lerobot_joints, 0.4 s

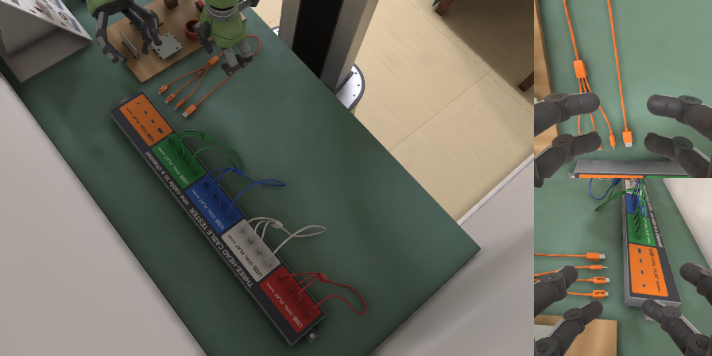R joints 21 -18 60 47 98 -109 17, 528 -129 105, 32 83 -45, 94 -22 26, 88, tips 18 -46 146, 18 58 147, -18 25 147, -18 -27 147. L joints -26 -19 63 71 116 153 39, 422 28 108, 0 0 -100, 23 97 0, 36, tips 18 26 130, 18 -26 131, -18 -26 130, -18 26 130. Torso joints 735. Base. Camera 885 431 980, -32 -17 -93, -61 79 6
{"right_j1.pos": 20.9, "right_j2.pos": -18.0, "right_j3.pos": 60.2, "right_j4.pos": 47.0, "right_j5.pos": 98.0, "right_j6.pos": -108.7, "right_j7.pos": 17.4, "right_grip.pos": 70, "right_thumb_x.pos": 18.4, "right_thumb_y.pos": -46.2, "right_thumb_z.pos": 146.5, "right_index_x.pos": 18.4, "right_index_y.pos": 57.6, "right_index_z.pos": 146.8, "right_middle_x.pos": -18.4, "right_middle_y.pos": 25.3, "right_middle_z.pos": 147.3, "right_ring_x.pos": -18.4, "right_ring_y.pos": -27.2, "right_ring_z.pos": 146.9, "left_j1.pos": -26.3, "left_j2.pos": -19.1, "left_j3.pos": 62.8, "left_j4.pos": 71.0, "left_j5.pos": 116.2, "left_j6.pos": 152.6, "left_j7.pos": 39.0, "left_grip.pos": 28, "left_thumb_x.pos": 18.0, "left_thumb_y.pos": 25.6, "left_thumb_z.pos": 130.4, "left_index_x.pos": 18.4, "left_index_y.pos": -25.9, "left_index_z.pos": 130.9, "left_middle_x.pos": -18.4, "left_middle_y.pos": -25.9, "left_middle_z.pos": 130.4, "left_ring_x.pos": -18.4, "left_ring_y.pos": 26.3, "left_ring_z.pos": 130.4, "t1.pos": 734.6, "forward.pos": 0.0, "left.pos": 0.0, "turn_left.pos": 0.0}

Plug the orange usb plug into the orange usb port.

{"right_j1.pos": 20.9, "right_j2.pos": -18.1, "right_j3.pos": 60.3, "right_j4.pos": 47.1, "right_j5.pos": 98.0, "right_j6.pos": -108.7, "right_j7.pos": 17.4, "right_grip.pos": 69, "right_thumb_x.pos": 18.4, "right_thumb_y.pos": -46.8, "right_thumb_z.pos": 146.6, "right_index_x.pos": 18.4, "right_index_y.pos": 57.3, "right_index_z.pos": 146.9, "right_middle_x.pos": -18.4, "right_middle_y.pos": 24.9, "right_middle_z.pos": 147.2, "right_ring_x.pos": -18.4, "right_ring_y.pos": -26.9, "right_ring_z.pos": 147.0, "left_j1.pos": -27.4, "left_j2.pos": -12.4, "left_j3.pos": 41.8, "left_j4.pos": 78.2, "left_j5.pos": 128.2, "left_j6.pos": 137.0, "left_j7.pos": 58.4, "left_grip.pos": 20, "left_thumb_x.pos": 18.0, "left_thumb_y.pos": 20.5, "left_thumb_z.pos": 130.4, "left_index_x.pos": 18.4, "left_index_y.pos": -19.4, "left_index_z.pos": 130.9, "left_middle_x.pos": -18.4, "left_middle_y.pos": -19.7, "left_middle_z.pos": 130.4, "left_ring_x.pos": -18.4, "left_ring_y.pos": 20.2, "left_ring_z.pos": 130.4, "t1.pos": 734.7, "forward.pos": 0.0, "left.pos": 0.0, "turn_left.pos": 0.0}
